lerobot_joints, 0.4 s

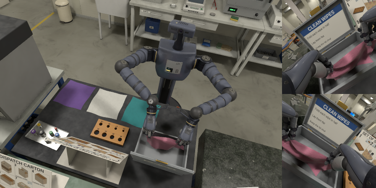R joints 108 27 -112 88 -114 53 -101, 672 -74 940, 12 14 -98, 99 -3 11, 0, tips 11 59 116, 20 40 122, 3 65 124, -13 53 122, -27 55 110. L joints 91 32 -87 83 65 -57 50, 688 95 938, 8 -16 -98, -98 17 -11, 0, tips 16 -40 125, 22 -52 126, 6 -53 126, -12 -47 122, -28 -49 109. Torso joints 593. Base. Camera 1234 -109 2005, -63 -7 -77, -19 98 6
{"right_j1.pos": 107.6, "right_j2.pos": 26.5, "right_j3.pos": -111.6, "right_j4.pos": 87.9, "right_j5.pos": -114.5, "right_j6.pos": 53.1, "right_j7.pos": -101.5, "right_grip.pos": 0, "right_thumb_x.pos": 11.3, "right_thumb_y.pos": 58.5, "right_thumb_z.pos": 116.3, "right_index_x.pos": 20.4, "right_index_y.pos": 40.3, "right_index_z.pos": 121.5, "right_middle_x.pos": 3.1, "right_middle_y.pos": 65.5, "right_middle_z.pos": 123.6, "right_ring_x.pos": -12.7, "right_ring_y.pos": 53.1, "right_ring_z.pos": 121.7, "right_little_x.pos": -27.1, "right_little_y.pos": 55.3, "right_little_z.pos": 109.6, "left_j1.pos": 90.9, "left_j2.pos": 32.2, "left_j3.pos": -87.3, "left_j4.pos": 82.8, "left_j5.pos": 64.6, "left_j6.pos": -56.6, "left_j7.pos": 50.3, "left_grip.pos": 0, "left_thumb_x.pos": 15.8, "left_thumb_y.pos": -40.1, "left_thumb_z.pos": 124.8, "left_index_x.pos": 21.7, "left_index_y.pos": -52.5, "left_index_z.pos": 126.3, "left_middle_x.pos": 5.6, "left_middle_y.pos": -53.3, "left_middle_z.pos": 125.6, "left_ring_x.pos": -12.5, "left_ring_y.pos": -47.1, "left_ring_z.pos": 121.8, "left_little_x.pos": -27.8, "left_little_y.pos": -49.2, "left_little_z.pos": 109.3, "t1.pos": 593.4, "forward.pos": 0.0, "left.pos": 0.0, "turn_left.pos": 0.0}

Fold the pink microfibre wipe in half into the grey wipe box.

{"right_j1.pos": 104.7, "right_j2.pos": 25.2, "right_j3.pos": -112.2, "right_j4.pos": 83.7, "right_j5.pos": -117.3, "right_j6.pos": 50.0, "right_j7.pos": -101.4, "right_grip.pos": 0, "right_thumb_x.pos": 20.5, "right_thumb_y.pos": 79.4, "right_thumb_z.pos": 102.0, "right_index_x.pos": 18.1, "right_index_y.pos": 24.2, "right_index_z.pos": 111.4, "right_middle_x.pos": 4.0, "right_middle_y.pos": 58.6, "right_middle_z.pos": 120.6, "right_ring_x.pos": -12.6, "right_ring_y.pos": 53.2, "right_ring_z.pos": 121.7, "right_little_x.pos": -26.9, "right_little_y.pos": 55.3, "right_little_z.pos": 109.6, "left_j1.pos": 88.5, "left_j2.pos": 30.1, "left_j3.pos": -87.5, "left_j4.pos": 77.9, "left_j5.pos": 62.8, "left_j6.pos": -52.8, "left_j7.pos": 48.6, "left_grip.pos": 0, "left_thumb_x.pos": 22.2, "left_thumb_y.pos": -84.7, "left_thumb_z.pos": 96.4, "left_index_x.pos": 18.1, "left_index_y.pos": -23.9, "left_index_z.pos": 111.5, "left_middle_x.pos": 4.9, "left_middle_y.pos": -41.0, "left_middle_z.pos": 118.6, "left_ring_x.pos": -12.5, "left_ring_y.pos": -47.2, "left_ring_z.pos": 121.8, "left_little_x.pos": -27.6, "left_little_y.pos": -49.9, "left_little_z.pos": 109.3, "t1.pos": 593.4, "forward.pos": 0.0, "left.pos": 0.0, "turn_left.pos": 0.0}
